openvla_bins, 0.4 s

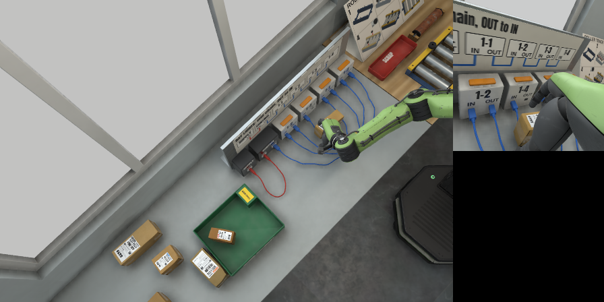R 368 -65 1548, -13 22 97, -1 -98 22, 50, tips 15 2 124, 15 91 125, 7 44 74, -10 40 66. Base. Camera 1621, -15 -33 -93

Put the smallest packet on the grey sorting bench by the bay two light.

129 126 127 128 127 128 133 128 128 128 128 128 128 128 128 128 128 128 128 137 128 128
